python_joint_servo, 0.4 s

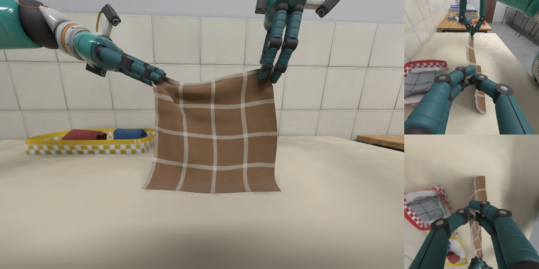R joints 116 70 -55 110 110 -101 -100, 459 -147 993, 1 13 -99, -99 15 1, 0, tips 0 -4 146, 12 4 147, -12 3 148. L joints 78 72 -32 107 -46 60 -143, 478 74 988, -9 -91 -41, -99 10 -1, 0, tips 0 4 145, 12 -1 147, -12 -4 148. Torso joints 358. Base. Head -3 12. Camera 185 -5 933, 98 -5 -21, -5 -100 0
right.servo_j([2.029, 1.224, -0.952, 1.924, 1.918, -1.758, -1.742])
right.gripper.move(0.000)
right.move_thumb(0.000, -0.004, 0.146)
right.move_index(0.012, 0.004, 0.147)
right.move_middle(-0.012, 0.003, 0.148)
left.servo_j([1.357, 1.253, -0.560, 1.875, -0.803, 1.054, -2.492])
left.gripper.move(0.000)
left.move_thumb(0.000, 0.004, 0.145)
left.move_index(0.012, -0.001, 0.147)
left.move_middle(-0.012, -0.004, 0.148)
torso.move(0.358)
base.move(0.000, 0.000, 0.000)
head.move(-0.051, 0.210)

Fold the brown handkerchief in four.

right.servo_j([2.023, 1.224, -0.954, 1.923, 1.910, -1.753, -1.746])
right.move_thumb(0.000, 0.010, 0.139)
right.move_index(0.012, -0.007, 0.142)
right.move_middle(-0.012, -0.010, 0.141)
left.servo_j([1.351, 1.247, -0.561, 1.868, -0.805, 1.052, -2.501])
left.move_thumb(0.000, -0.009, 0.138)
left.move_index(0.012, 0.010, 0.141)
left.move_middle(-0.012, 0.009, 0.142)
